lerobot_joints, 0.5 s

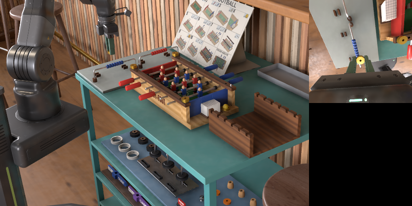R joints -19 36 97 0 47 45, 503 83 135, 1 0 -100, -44 -90 -1, 23. Torso joints 423. Base. Camera -849 -1341 897, 66 59 -46, 64 -77 -7
{"j1.pos": -18.8, "j2.pos": 36.1, "j3.pos": 96.6, "j4.pos": 0.1, "j5.pos": 46.7, "j6.pos": 45.1, "grip.pos": 21, "t1.pos": 422.6, "forward.pos": 0.0, "left.pos": 0.0, "turn_left.pos": 0.0}

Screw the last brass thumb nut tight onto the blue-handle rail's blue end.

{"j1.pos": -1.7, "j2.pos": 36.8, "j3.pos": 95.2, "j4.pos": 0.1, "j5.pos": 47.7, "j6.pos": 11.5, "grip.pos": 0, "t1.pos": 422.7, "forward.pos": 0.0, "left.pos": -0.1, "turn_left.pos": 0.0}
